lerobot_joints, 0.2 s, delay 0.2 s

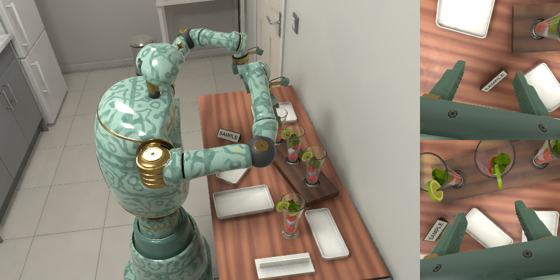R joints 99 5 -67 93 124 -135 -63, 491 42 267, 28 9 -95, 27 -96 -1, 70. L joints 122 69 -96 119 133 -113 -93, 448 318 242, 18 0 -98, -1 -100 0, 70. Torso joints 285. Base. Camera 228 -1043 1083, 2 77 -64, 99 -9 -8
{"right_j1.pos": 99.3, "right_j2.pos": 4.7, "right_j3.pos": -67.1, "right_j4.pos": 92.6, "right_j5.pos": 124.1, "right_j6.pos": -134.9, "right_j7.pos": -63.1, "right_grip.pos": 63, "left_j1.pos": 122.4, "left_j2.pos": 68.7, "left_j3.pos": -96.3, "left_j4.pos": 119.4, "left_j5.pos": 133.4, "left_j6.pos": -112.7, "left_j7.pos": -92.8, "left_grip.pos": 64, "t1.pos": 284.6, "forward.pos": 0.0, "left.pos": 0.0, "turn_left.pos": 0.0}

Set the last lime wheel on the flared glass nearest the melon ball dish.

{"right_j1.pos": 98.8, "right_j2.pos": 22.6, "right_j3.pos": -65.5, "right_j4.pos": 107.5, "right_j5.pos": 134.2, "right_j6.pos": -136.7, "right_j7.pos": -62.9, "right_grip.pos": 63, "left_j1.pos": 122.1, "left_j2.pos": 68.6, "left_j3.pos": -96.4, "left_j4.pos": 119.3, "left_j5.pos": 133.0, "left_j6.pos": -112.5, "left_j7.pos": -92.9, "left_grip.pos": 64, "t1.pos": 286.2, "forward.pos": 0.0, "left.pos": 0.1, "turn_left.pos": 0.0}
